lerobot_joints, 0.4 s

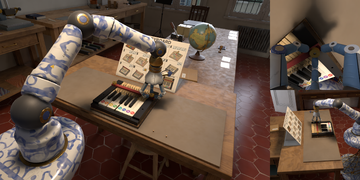R joints -9 48 -55 86 41 67 103, 532 -215 69, 0 1 -100, -91 -41 0, 33, tips 0 -24 133, 21 12 132, -21 12 133. Torso joints 495. Base. Camera -170 -461 585, 75 37 -55, 47 -88 5
{"j1.pos": -9.4, "j2.pos": 48.4, "j3.pos": -54.6, "j4.pos": 86.5, "j5.pos": 41.5, "j6.pos": 67.3, "j7.pos": 103.2, "grip.pos": 23, "thumb_x.pos": 0.0, "thumb_y.pos": -24.4, "thumb_z.pos": 132.6, "index_x.pos": 21.2, "index_y.pos": 11.8, "index_z.pos": 132.1, "middle_x.pos": -20.9, "middle_y.pos": 12.1, "middle_z.pos": 132.6, "t1.pos": 494.8, "forward.pos": 0.0, "left.pos": 0.0, "turn_left.pos": 0.0}

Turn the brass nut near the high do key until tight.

{"j1.pos": -3.8, "j2.pos": 43.6, "j3.pos": -44.0, "j4.pos": 86.3, "j5.pos": 32.5, "j6.pos": 63.6, "j7.pos": 59.1, "grip.pos": 23, "thumb_x.pos": 0.0, "thumb_y.pos": -24.2, "thumb_z.pos": 132.7, "index_x.pos": 21.4, "index_y.pos": 12.0, "index_z.pos": 132.0, "middle_x.pos": -21.2, "middle_y.pos": 12.1, "middle_z.pos": 132.5, "t1.pos": 494.2, "forward.pos": 0.0, "left.pos": -0.1, "turn_left.pos": 0.0}
